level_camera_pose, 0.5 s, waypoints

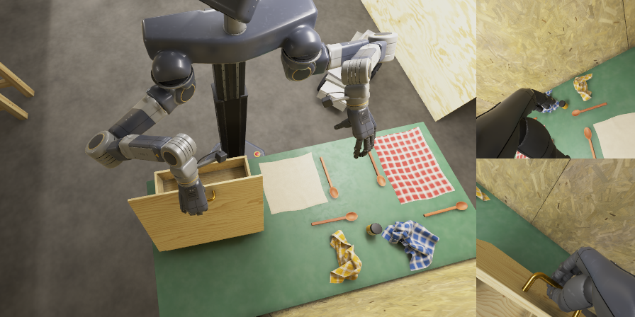R -116 803 188, -3 99 13, 23 14 -96, 0, tips 15 40 123, 20 50 124, 4 48 123, -12 50 121, -29 51 108. L 362 767 386, 0 100 0, -45 0 89, 96, tips 15 12 123, 21 -106 124, 4 -106 125, -13 -107 122, -28 -104 102. Base. Camera 2060, 0 92 39, 100 0 0
R471701297497599513523514404000t500500500i500500500m500500500r500500500l500500500 L590692347500600500455500589096t500500500i500500500m500500500r500500500l500500500 B500500500

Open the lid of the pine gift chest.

R472700294497599515521516404000t505527487i499488495m500496497r500495497l502496498 L591692347500600500455500589096
